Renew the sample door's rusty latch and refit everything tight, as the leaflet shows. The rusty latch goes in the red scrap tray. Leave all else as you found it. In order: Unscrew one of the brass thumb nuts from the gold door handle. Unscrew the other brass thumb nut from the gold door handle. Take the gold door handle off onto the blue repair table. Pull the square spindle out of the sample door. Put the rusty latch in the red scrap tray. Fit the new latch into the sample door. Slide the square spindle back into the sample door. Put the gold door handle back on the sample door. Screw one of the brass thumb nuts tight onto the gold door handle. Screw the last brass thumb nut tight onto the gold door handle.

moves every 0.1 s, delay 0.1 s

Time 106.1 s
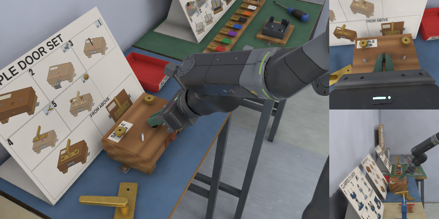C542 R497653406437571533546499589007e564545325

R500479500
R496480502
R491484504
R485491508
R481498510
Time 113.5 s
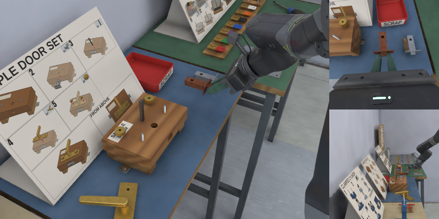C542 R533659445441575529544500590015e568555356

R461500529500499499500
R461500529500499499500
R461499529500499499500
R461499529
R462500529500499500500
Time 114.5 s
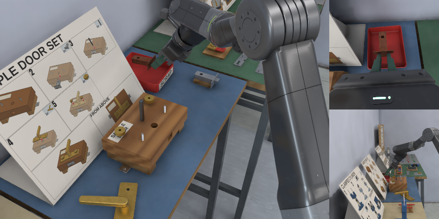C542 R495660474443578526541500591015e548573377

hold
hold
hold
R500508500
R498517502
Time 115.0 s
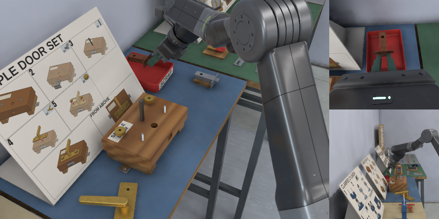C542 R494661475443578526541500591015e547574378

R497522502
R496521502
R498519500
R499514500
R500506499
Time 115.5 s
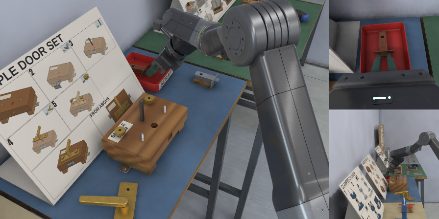C542 R492672476443578526541500591015e545579382

R500501499
hold
hold
R501499499501500500519
hold
R500499499
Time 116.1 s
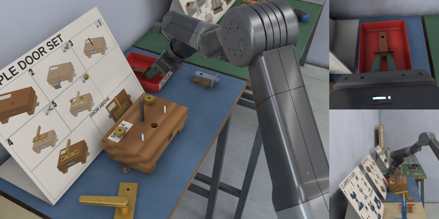C542 R492672476443578526541499591015e545579382

R500499500
hold
hold
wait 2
R504491497
R509482494
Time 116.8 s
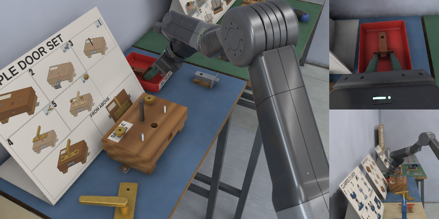C542 R493671476443578526541499591034e546579381

R516471491
R521467490500500501500
R530472489500501502500
R538481488500501502500
R544490488501501503500
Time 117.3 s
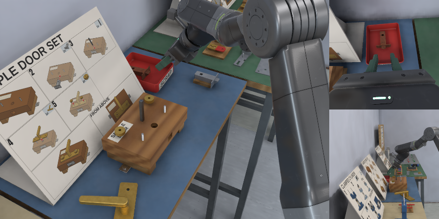C542 R506658471441576527542499591034e555568373

R546497489502501503500
R547500489501501503500
R547500489501501503500
R547500489501501503500
R547500489502501503500
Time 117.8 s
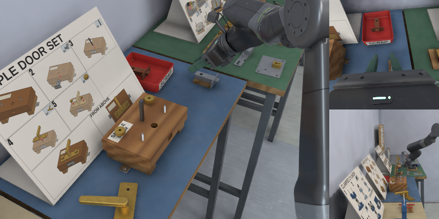C542 R534657465437571531544500590034e568563369

R547500489502502503500
R545501490501502503500
R539507491501501503500
R530514494501501503500
R516517498
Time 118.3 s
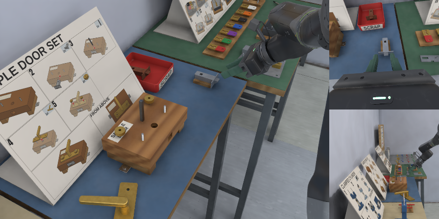C542 R554661462434567535546500589034e579562369

R503516500
R498510500
hold
hold
hold
hold
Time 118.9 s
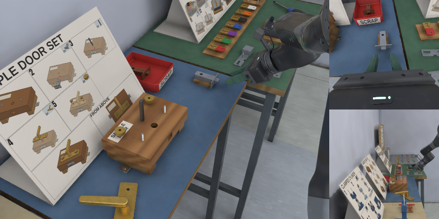C542 R554665462434567534546500589034e580564371

hold
R499498499
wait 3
R494504501
R489510503501500500497
R486513505
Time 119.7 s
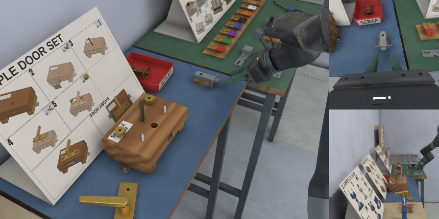C542 R552666463434567535546500589034e579565373

R487512506
R488511506500500500500
R490509505
R493506502
hold
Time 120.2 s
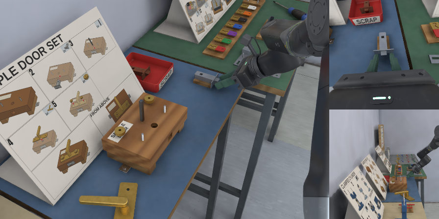C542 R546673466434567535546500589031e576569377

hold
R500499499500500500469
R500499499
hold
hold
hold
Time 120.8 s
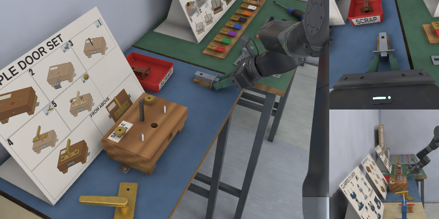C542 R546673466434567535546500589015e576569377

hold
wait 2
R502491497
R505483493
R505481480
R503486467
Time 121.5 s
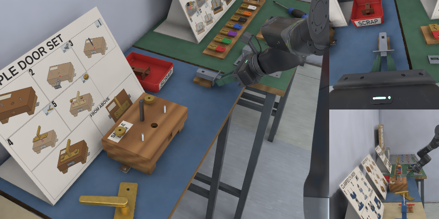C542 R547668462434567535546500589015e577565372

R501491457
R500495453500499500500
R499496452
R499496452500499500500
R497497452
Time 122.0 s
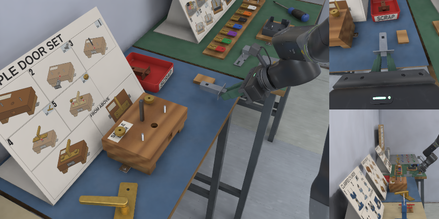C542 R548665438434567535546499589015e578554356

R495498453
R490498454500499500500
R487498454
R483499455
R480500456
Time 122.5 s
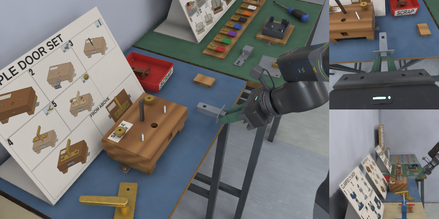C542 R542664414434567534545499589015e576548339

R478501457
R478501458
R479501461
R481500466
R484500476
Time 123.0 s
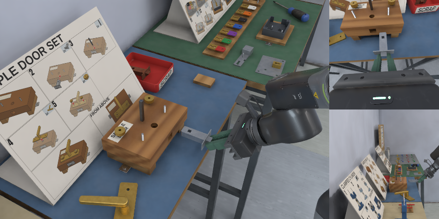C542 R531665393434567534545499589015e574544325

R488500487
R493500495
hold
hold
hold
hold
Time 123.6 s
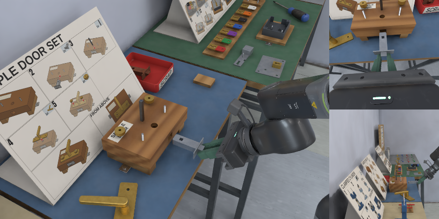C542 R528665389434567534545499589015e574544322

R500500500500500501500
R500500501
R501500501
hold
hold
hold
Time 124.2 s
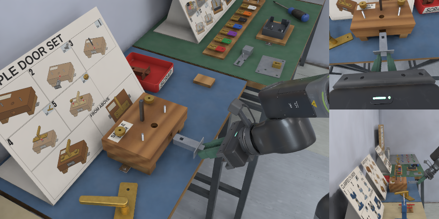C542 R528665390433566534545500589015e574544323

R499500500
R496499501
R495499501
R495499502
R495499502500500500500
R495500502
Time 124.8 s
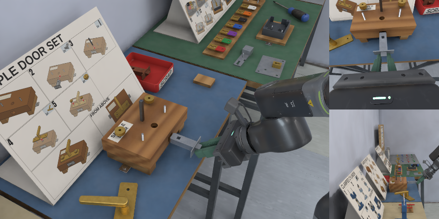C542 R526665390433566534545500589015e573544324

R495500502
R495499503500500500500
R495499503
R495500502
R495500502
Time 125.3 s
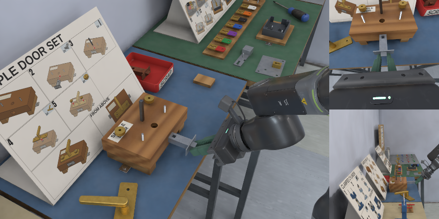C542 R523665392434567534545500589015e572545325

R495500502
R496500502
R496499502
R495499502
R495499502
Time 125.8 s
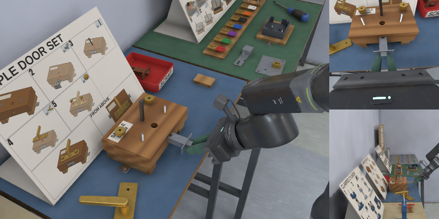C542 R520665393434567534545500589015e571545327

R495500502
R495499503
R495499503
R495500502
R495500502
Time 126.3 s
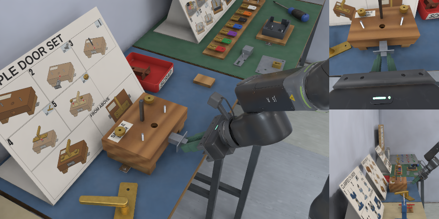C542 R517665395434567534545500589015e570545328

R495499502
R495499502
R495499502
R495500502
R496500502
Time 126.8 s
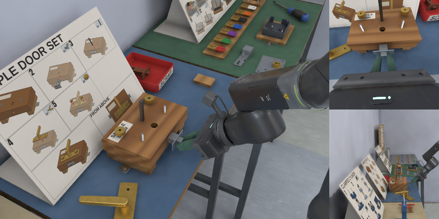C542 R515665396434567534545500589015e568545329

R496499502
R495499502
R495499502
R495499502
R495499502
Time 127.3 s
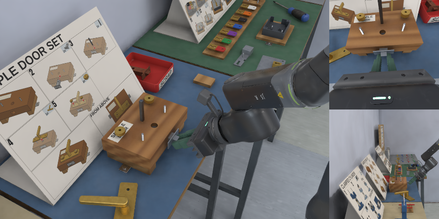C542 R512665397434567534545500589015e567546330

R495500502
R496500502
hold
hold
R500500500
hold
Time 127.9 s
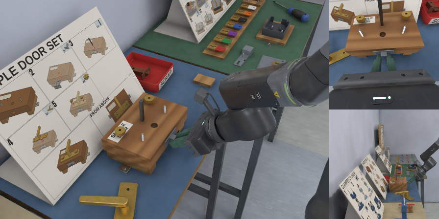C542 R511665398434567534545500589015e567546331

hold
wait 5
R500500500500500500515
hold
hold
hold
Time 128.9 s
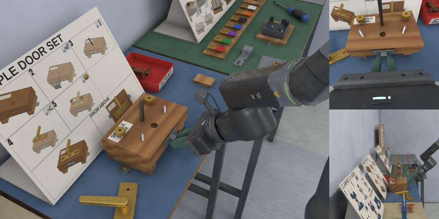C542 R511666398434567534545500589030e567546331

hold
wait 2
R504493498
R507486496
R507476495
R504468497
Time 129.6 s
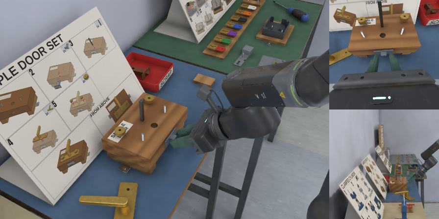C542 R513660397434567534545500589030e570544324

R498462500
R490462504
R481465509499500499500
R476470513499501498500
R474478514499501498500
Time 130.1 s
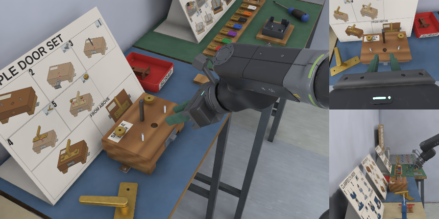C542 R506641400435568533545500589030e574543313

R474485513499501498500
R479490511
R486493508500500499500
R494497504
hold
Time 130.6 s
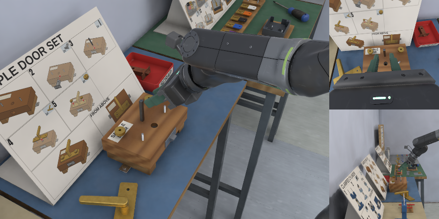C542 R497636405437570533546499589030e570543317

hold
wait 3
R501499499
hold
hold
hold
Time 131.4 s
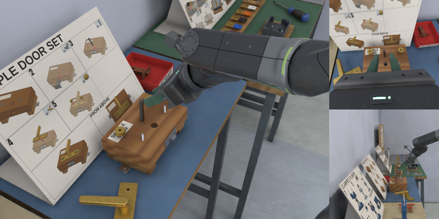C542 R497636405437570533546499589030e570543316

R495506502500501500497
R490511506500501500495
R487515508
R487515507
R488513506
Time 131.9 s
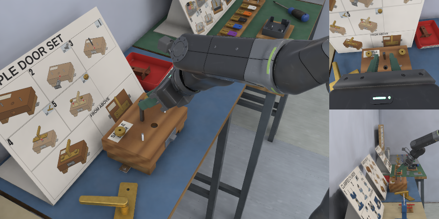C542 R492642408437570533547499588025e565545322

R490510505
R494506503
hold
hold
R501499499500499500475
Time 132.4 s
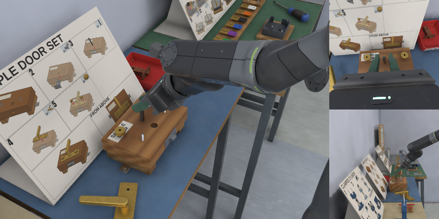C542 R489645409437570534547499588025e562546326

hold
hold
hold
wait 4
R506495496
R512492493
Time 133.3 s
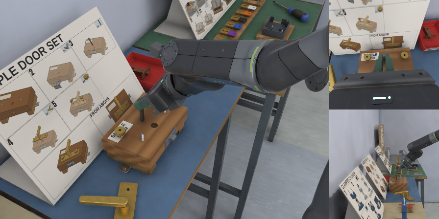C542 R489645409437570533546499589007e563545325

R518495490500501500500
R520501489
R514507492
R505509497
R500507500499500500500
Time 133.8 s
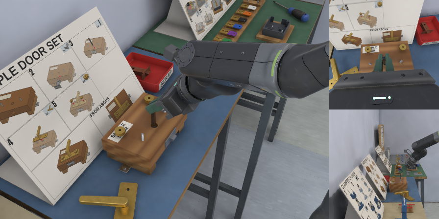C542 R497645405437570533547500588007e567544321

R500502501
hold
hold
R501500499
R501502499
R500503500
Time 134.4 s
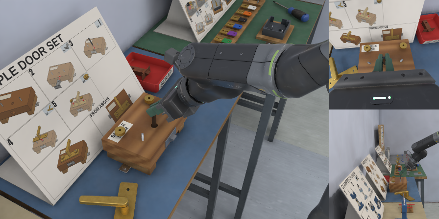C542 R497647405437570533547500589007e566544322

R500504500
R500505500
R501505499
R501505499
R500505499
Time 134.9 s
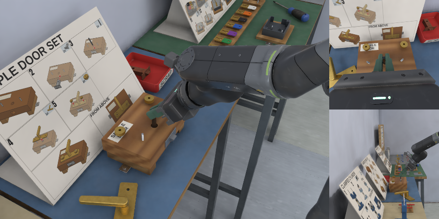C542 R497649405437570533547500588007e565545324

R500505499
R500504499
R501504499
R501505500
R500505500
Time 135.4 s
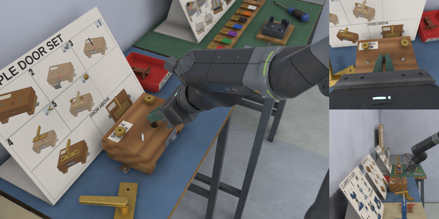C542 R497652405437570533547500588007e564545326

R500505500
R500505499
R501505499
R501504499
hold
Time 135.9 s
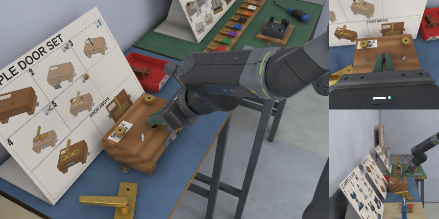C542 R497655405437570533547500588007e563546328

hold
R500501499500500500519
hold
hold
R500500500
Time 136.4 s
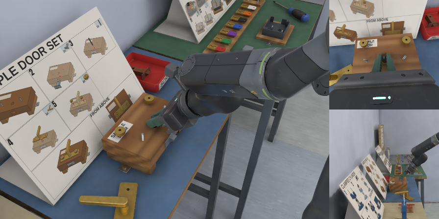C542 R497656405437570533547500588026e563546328

hold
hold
hold
R506493496
R512487490501499500503
R512483478501496500500
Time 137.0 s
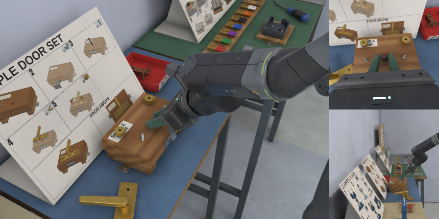C542 R499653403437570533546500589026e565545324

R507484466500493500508
R499491456499491499500
R491498452499489499512
R486502451500487499500
R485503451500487499500
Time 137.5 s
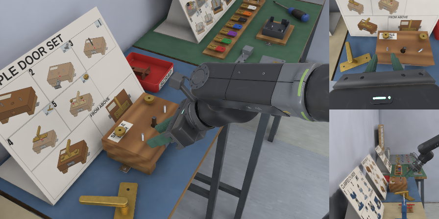C542 R498649381433571522530499595038e574543311

R483508452499488499500
R481513455499488499500
R480517461499488499500
R481518467499490500503
R484515475499492500500
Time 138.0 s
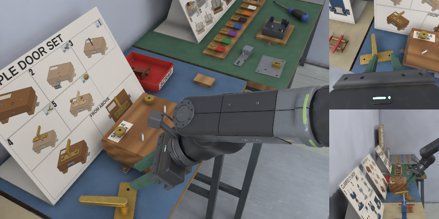C542 R488656359431572507510499600038e572543311

R489510483500495500500
R495505492500497500500
hold
hold
hold
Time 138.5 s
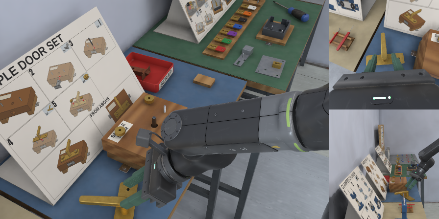C542 R485659354431573503504500600041e569543312

R500500500
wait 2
R495505500500500500497
R489510501500500500495
R485514501
R485515501
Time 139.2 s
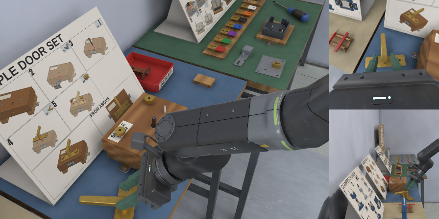C542 R481663354431573503504500600036e563544316

R486514500
R489511500
R495506500
hold
R501499500
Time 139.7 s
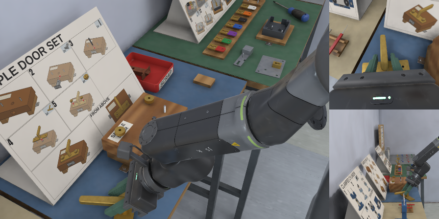C542 R476668354431573503504499600036e556546320

R501499500500501500464
hold
hold
hold
hold
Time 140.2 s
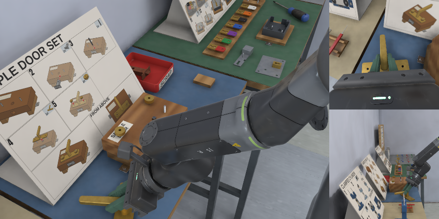C542 R476668354432573504505499600020e556546320

hold
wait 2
R500489500
R500478500
R501465499
R501456500
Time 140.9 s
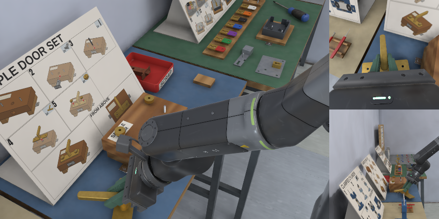C542 R476660354432573504505500600020e563544315

R501451502
R502452506500501501500
R507462520500505501500
R511475536500509500500
R514488547500511500500
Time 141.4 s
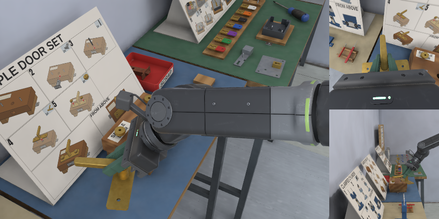C542 R479638363432573508512500599020e577543307

R515496551500512500500
R515500551500512500500
R515501551501512500500
R516500551501512500500
R517500550500513500500
